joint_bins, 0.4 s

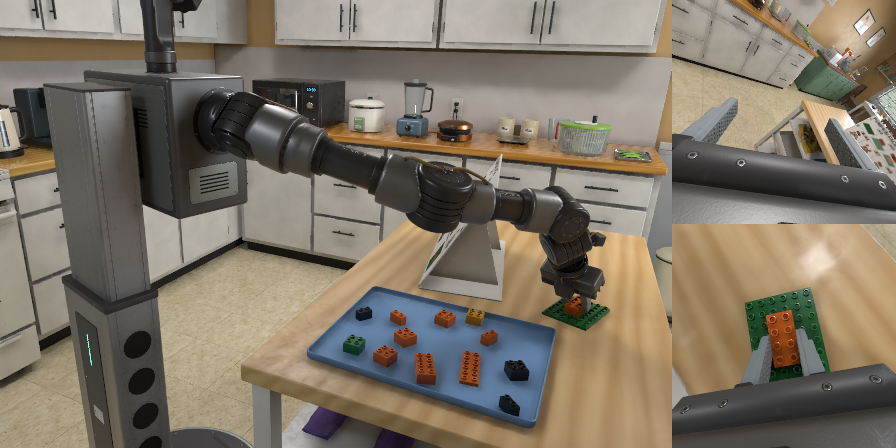R joints 49 66 -42 39 -53 2 -124, 556 -762 29, 58 -5 -82, -9 -100 0, 31. L joints 6 62 32 143 -67 -21 -48, 484 394 319, 92 -28 -28, -15 -90 40, 110. Torso joints 770. Camera -552 -1044 537, 71 63 -32, 67 -74 2

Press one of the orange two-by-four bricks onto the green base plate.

129 132 130 135 124 125 132 1 127 128 129 128 128 128 128 255 128
